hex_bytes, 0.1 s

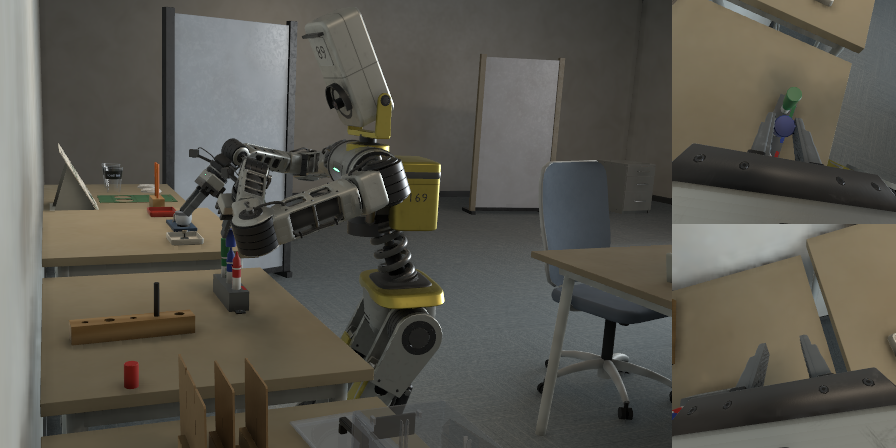R -397 346 2028, -60 77 -22, -35 0 94, 44. L -250 368 1846, -31 79 53, 86 0 52, 25. Base. Camera 547, 1 18 98, 100 -4 0

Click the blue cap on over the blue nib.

8008008008008008009957CB801849800800800FF3800800800
